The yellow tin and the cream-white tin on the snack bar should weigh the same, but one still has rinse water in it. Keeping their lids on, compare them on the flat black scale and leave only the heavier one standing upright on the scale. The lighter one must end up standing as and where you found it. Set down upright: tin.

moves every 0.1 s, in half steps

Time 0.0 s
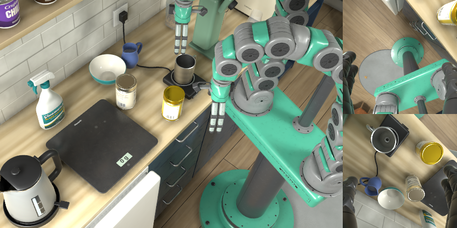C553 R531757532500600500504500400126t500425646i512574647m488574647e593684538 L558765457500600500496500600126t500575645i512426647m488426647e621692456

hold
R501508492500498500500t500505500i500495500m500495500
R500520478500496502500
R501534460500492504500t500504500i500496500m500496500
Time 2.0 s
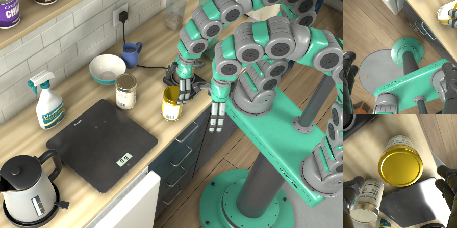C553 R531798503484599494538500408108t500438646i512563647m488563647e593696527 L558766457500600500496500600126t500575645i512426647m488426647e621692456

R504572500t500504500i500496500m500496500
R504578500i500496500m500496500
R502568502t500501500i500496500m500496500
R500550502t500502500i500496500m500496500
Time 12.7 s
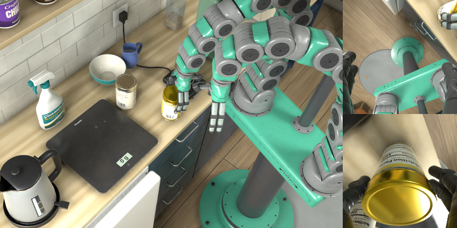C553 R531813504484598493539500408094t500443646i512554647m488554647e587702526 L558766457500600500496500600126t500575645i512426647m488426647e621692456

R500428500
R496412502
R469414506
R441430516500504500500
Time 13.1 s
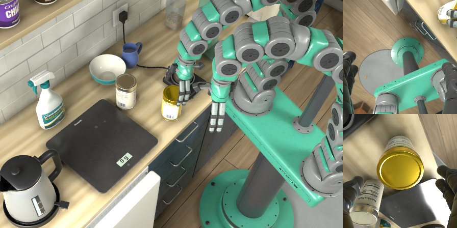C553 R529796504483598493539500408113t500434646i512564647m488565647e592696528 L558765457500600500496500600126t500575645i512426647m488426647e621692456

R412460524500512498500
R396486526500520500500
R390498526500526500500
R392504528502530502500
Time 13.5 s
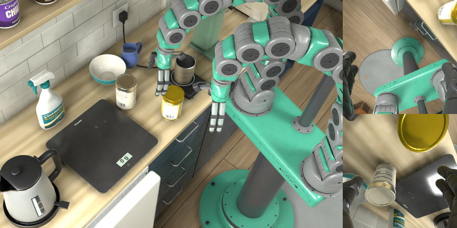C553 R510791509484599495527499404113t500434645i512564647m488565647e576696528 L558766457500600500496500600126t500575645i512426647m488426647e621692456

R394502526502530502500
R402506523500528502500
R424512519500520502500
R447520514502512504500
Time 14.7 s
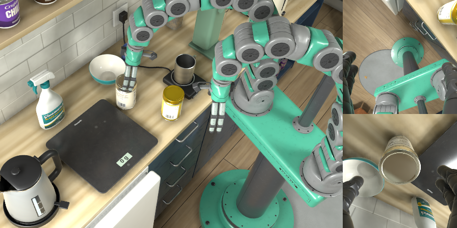C553 R486795515483598499506500400111t500435646i512564647m488564647e556702525 L558765457500600500496500600126t500575645i512426647m488426647e621692456

R498578500t500505500m500496500
R498578500i500496500m500496500
R500566500t500501500m500496500
R502550500t500502500i500496500m500496500
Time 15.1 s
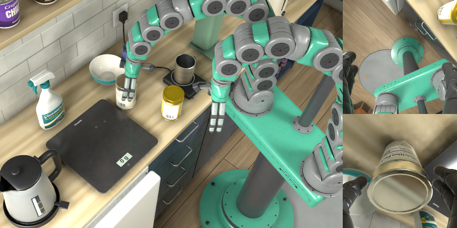C553 R486811515483599499506500400101t500440646i512559647m488559647e550708524 L558766457500600500496500600126t500575645i512426647m488426647e621692456

R500524500t500503500i500496500m500496500
R500508500t500503500i500496500m500496500
Rt500503500i500496500m500496500
Rt500503500i500496500m500496500
Rt500503500i500496500m500496500
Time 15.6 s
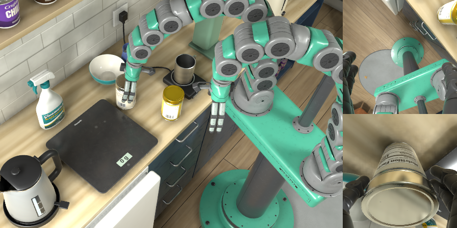C553 R486815515483598499506500400091t500445646i512552647m488552647e550710524 L558766457500600500496500600126t500575645i512426647m488426647e621692456

Rt500503500i500496500m500496500
Rt500503500i500496500m500496500
Rt500504500i500496500m500495500
Rt500504500i500496500m500495500
Rt500504500i500496500m500495500
Rt500503500i500495500m500495500
Rt500503500i500495500m500495500
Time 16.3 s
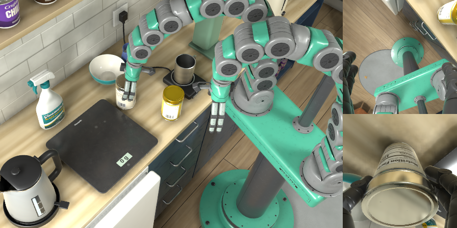C553 R486815515483598499506500400076t500451645i512545647m488545647e550710524 L558766457500600500496500600126t500575645i512426647m488426647e621692456

Rt500503500i500495500m500501500
Rt500504500i500495500m500501500
Rt500499500i500500499m500499500
Rt500511499i500491499m500490499
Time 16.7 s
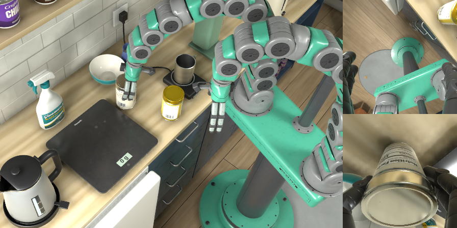C553 R486815515483598499506500400073t500453645i512542647m488545647e550710524 L558766457500600500496500600126t500575645i512426647m488426647e621692456

Rt500524497i500482498m500480498
Rt500534493i500474495m500474495
R500496500t500532493
R498478498t500534492i500473495m500472495
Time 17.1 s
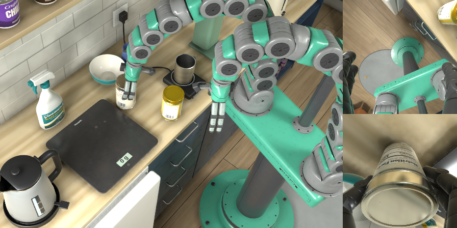C553 R486815515483598499506500400069t500456645i512540646m488542647e550710524 L558766457500600500496500600126t500575645i512426647m488426647e621692456

R497456490
R488440469
R476436444
R470454420500492500500
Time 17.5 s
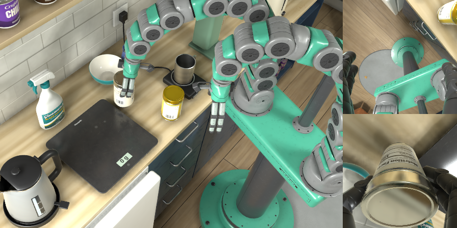C553 R484804509483599499506500400069t500456645i512540646m488542647e551706520 L558766457500600500496500600126t500575645i512426647m488426647e621692456

R465476407500484500500
R469496409500474500500
R468500417498466502500
R473498426498462502500
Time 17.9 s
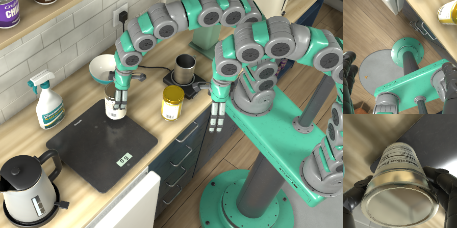C553 R477801490483599496523500403069t500456645i512540646m488542647e545708510 L558766457500600500496500600126t500575645i512426647m488426647e621692456

R475500430500462500500
R473504430500464500500
R473510432498466502500
R476520440498476502500
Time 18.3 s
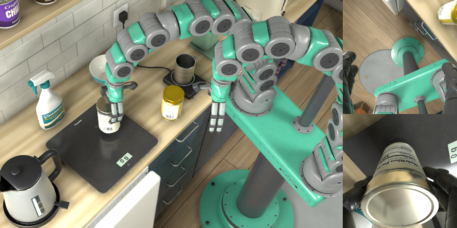C553 R472802476485599492547500412069t500456645i512540646m488542647e538712504 L558766457500600500496500600126t500575645i512426647m488426647e621692456

R483528453500488502500
R490530473500496502500
R497522488
R500514498
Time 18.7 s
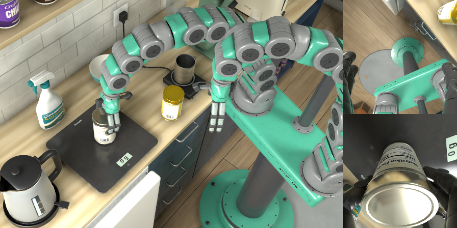C553 R469807469485599491552500415069t500456645i512540646m488542647e534717499 L558766457500600500496500600126t500575645i512426647m488426647e621692456

hold
hold
hold
R500500500t500517498i500486499m500486499
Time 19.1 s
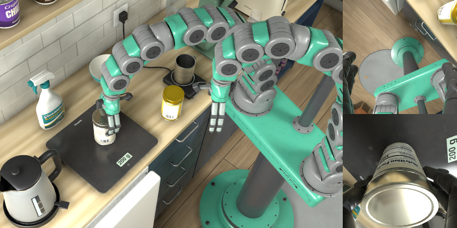C553 R469809469485598491552500415068t500456645i512540646m488542647e534717499 L558766457500600500496500600126t500575645i512426647m488426647e621692456

Rt500501500i500500501m500500501
Rt500499500i500501500m500501500
Rt500499500i500501500m500501500
Rt500499500i500502500m500502500
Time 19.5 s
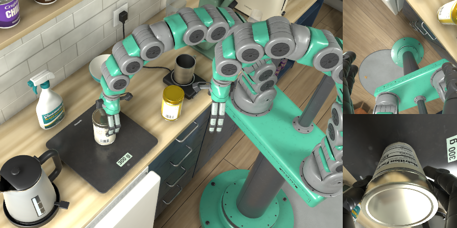C553 R469809469485598491552500415073t500453645i512543647m488544647e534717499 L558766457500600500496500600126t500575645i512426647m488426647e621692456

Rt500498500i500502500m500502500
Rt500492500i500510500m500508500
Rt500489500i500512500m500510500
Rt500492500
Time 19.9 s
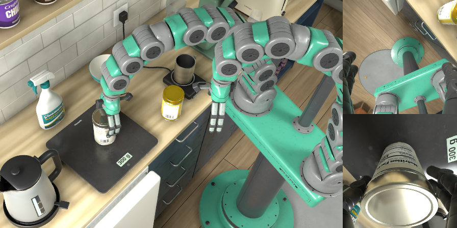C553 R469809469485598491552500415087t500446645i512551647m488551647e534717499 L558766457500600500496500600126t500575645i512426647m488426647e621692456

Rt500497500
hold
hold
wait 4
R500482500t500496500i500505499m500505499
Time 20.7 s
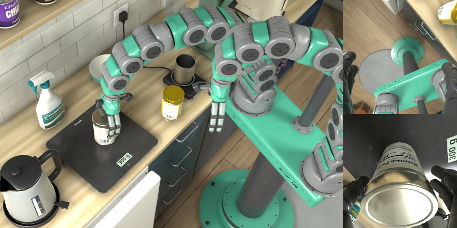C553 R469808469485598491552500415095t500443645i512555647m488555647e534717499 L558766457500600500496500600126t500575645i512426647m488426647e621692456

R500462500t500490500i500510499m500511499
R500438500t500487500i500513500m500513500
R500422500t500491500
R508410503m500504500
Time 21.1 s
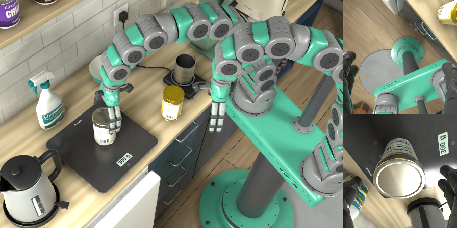C553 R470797469485598491552500415120t500431645i512568647m488568647e536712500 L558766457500600500496500600126t500575645i512426647m488426647e621692456

R521410510
R547426521
R564442529
R574460531
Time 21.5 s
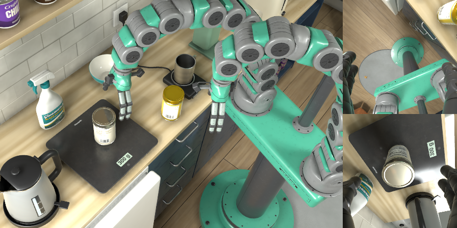C553 R480780473484598491552500415121t500430645i512569647m488568647e546703504 L558765457500600500496500600126t500575645i512426647m488426647e621692456

R574470531e570462525
R562478527e559472518
R549482522
R525490512
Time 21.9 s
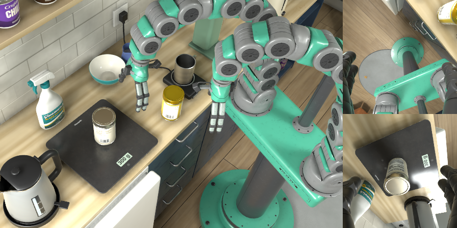C553 R492776479484598491552500415121t500430645i512569647m488569647e560697509 L558765457500600500496500600126t500575645i512426647m488426647e621692456

R508496505
hold
hold
hold
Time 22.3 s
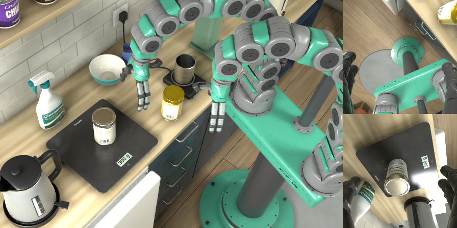C553 R492776479485598491552500415121t500430645i512569647m488569647e560696510 L558766457500600500496500600126t500575645i512426647m488426647e621692456

hold
hold
hold
hold
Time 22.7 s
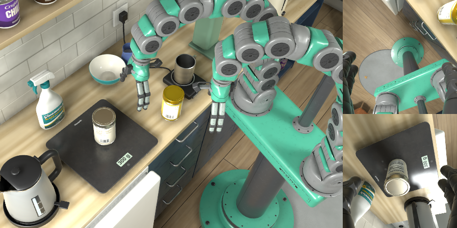C553 R492776479485598491552500415121t500430645i512569647m488569647e560696510 L558766457500600500496500600126t500575645i512426647m488426647e621692456

hold
hold
hold
hold
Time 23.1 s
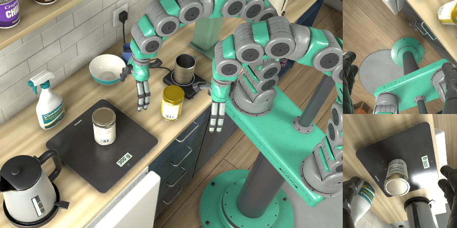C553 R492776479485598491552500415121t500430645i512569647m488569647e560696510 L558766457500600500496500600126t500575645i512426647m488426647e621692456

done
